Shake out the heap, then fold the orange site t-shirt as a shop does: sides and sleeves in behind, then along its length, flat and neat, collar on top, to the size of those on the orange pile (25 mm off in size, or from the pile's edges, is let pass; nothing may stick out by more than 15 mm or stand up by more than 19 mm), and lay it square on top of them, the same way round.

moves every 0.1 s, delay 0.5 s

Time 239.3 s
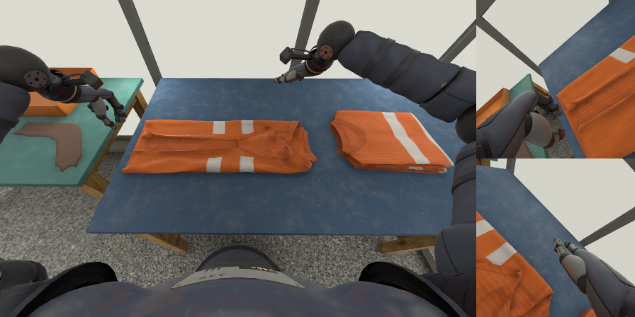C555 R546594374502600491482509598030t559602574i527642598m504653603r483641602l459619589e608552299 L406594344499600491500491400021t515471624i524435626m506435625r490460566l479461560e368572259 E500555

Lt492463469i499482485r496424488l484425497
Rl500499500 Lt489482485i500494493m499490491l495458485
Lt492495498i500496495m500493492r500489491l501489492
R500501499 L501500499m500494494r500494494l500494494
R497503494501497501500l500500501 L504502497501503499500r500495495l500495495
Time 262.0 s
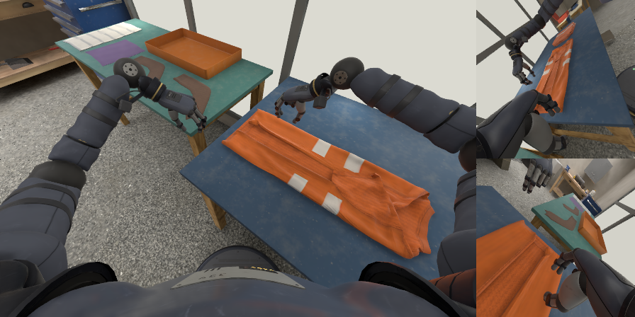C555 R543608370503600508418498558039t515521624i523575625m506574625r490540565l479539559e614564293 L464608353515599501403514518039t515483624i523428625m506428625r490460566l479461559e401590294 E500555

R474516532499502495500e454498524 L533516504501515501500
R474517529499501495500 L530517502502515501500
R479514523500501496500 L522514501502513502500
R485511516500501497500 L515510500501509501500
R492505508 L509505499
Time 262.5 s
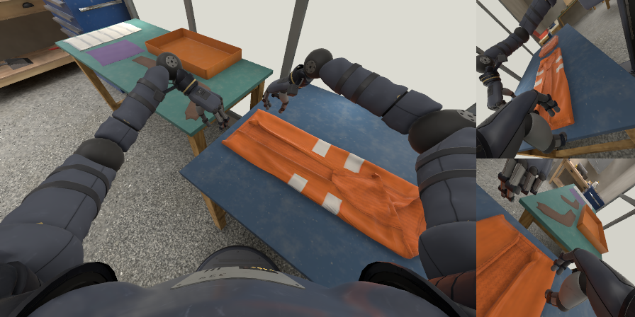C555 R532614388511599506420505560039t515520624i524574625m506574625r490540566l479539559e595565306 L484614359514599498413513547040t515480624i523426625m506426625r490460567l478461560e421586306 E500555

L503502499500501500500
hold
hold
E498499
E486495
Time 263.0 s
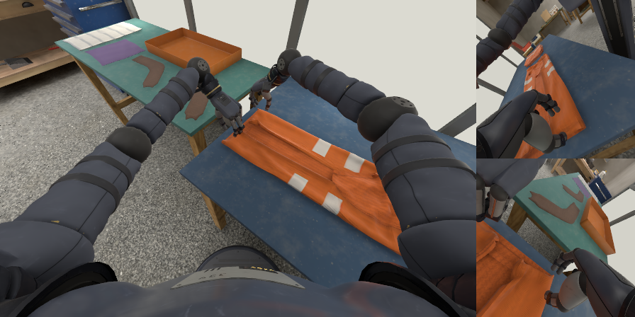C555 R523619397517598504422511561040t515520624i524574625m506575625r490540566l478539559e575565314 L493619359512599497422511561040t515480624i523426625m506426625r490460567l478461560e435583310 E500555

E468490
E458487
E465490
hold
hold
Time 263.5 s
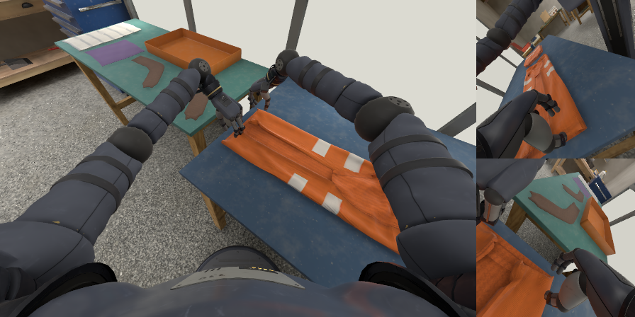C554 R519619398517598505420510559040t515520624i524574625m506575625r490540566l478539559e573565316 L489620359512599498420511559040t515480624i523426625m506426625r490460567l478461560e433583308 E498554

R500500500
hold
hold
hold
R500503500t500498500i500502500m500502500 L500503500
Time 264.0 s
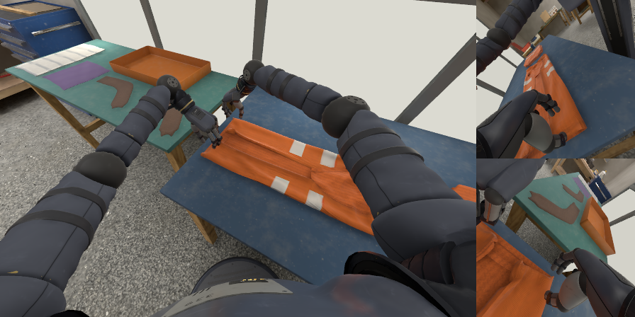C552 R495620398516598507413510547040t515520624i524574625m506575625r490540566l478539559e560566325 L471620356512599499412511547040t515480624i523426625m506426625r490460567l478461560e423584298 E490552

R500507500 L501507500
R499512500 L501512500
R498515500 L501514500
R498516500 L501515500
R499515500 L501515501
R499512500 L501513500
R500509500 L501509500
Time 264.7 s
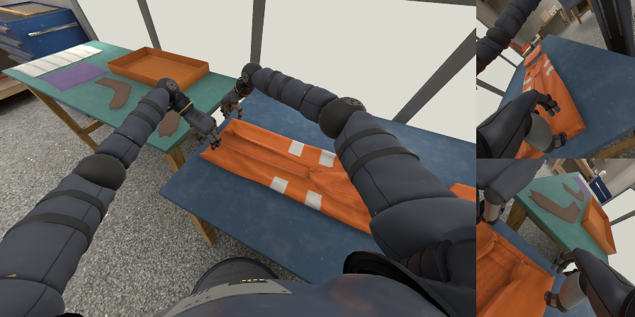C552 R494623398516598507412510547043t514518624i524576625m506576625r490540566l478539559e559567325 L471623356512599499412511547040t515480624i523426625m506426625r490460567l478461560e423585297 E490552

hold
Ri500501501 L500504500
Ri500501501
hold
Rt501504500i500498501m500496500 Lt500496500i500503500m500503500
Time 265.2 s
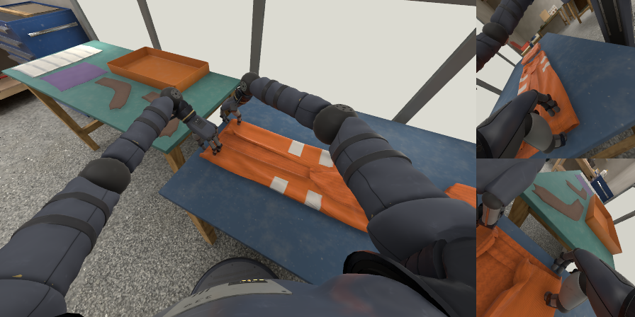C552 R493630399515599508412510547043t514518624i524575625m506576625r490540566l479539559e557571324 L472630356512599500412511547040t515481624i523426625m506426625r490460567l478461560e425587297 E490552

R501505501t501505500i500496500 Li500504500m500504500
Rm500496500 Lt500495500
Rt500504500i500495500m500496500 Li500504500m500504500
Rt500503500m500496500 Li500504500m500504500
Rt500503500m500496500 L501504500t500495500m500504500
Rt500504500i500495500m500496500 Li500504500m500504500
Rt500504500i500495500m500496500 Lt500495500i500504500m500504500
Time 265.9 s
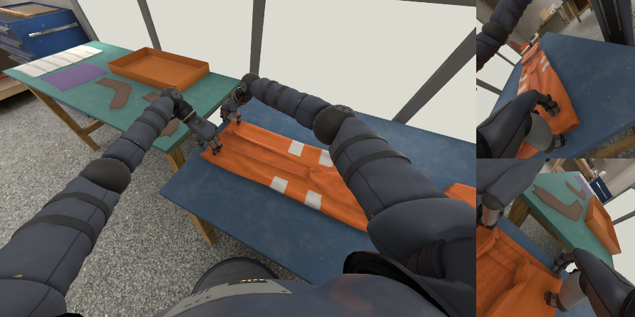C552 R493630399515599508412509547037t515521624i523573625m506573625r490540566l478539559e557571325 L471630356511599500412510547036t515480624i523428625m506429625r490460567l478461560e425587297 E490552

Rt500504500i500494500m500496500 Lt500495500i500504500m500504500
Rt500504500i500494500m500496500 Lt500495500i500505500m500505500
Rt500504500i500494500m500496500 Lt500495500i500505500m500505500
Rt500505500i500494500m500496501 Lt500494500i500505500m500505500
Rt500505500i500494500m500496501 Lt501494500i500506500m500505500
